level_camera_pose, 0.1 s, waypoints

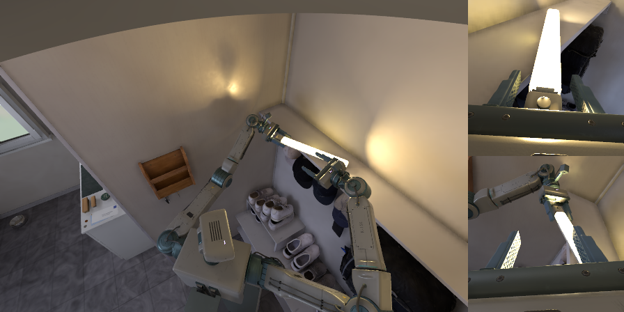R 284 682 581, -48 26 84, 72 -44 54, 72. L 230 790 828, 81 27 -52, -54 0 -84, 68. Camera 2445, -4 73 68, 100 6 0
R571670395452526584572456554072 L557697457581527448446500416068

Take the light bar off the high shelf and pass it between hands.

R571671395 L557697457581527448446500416028
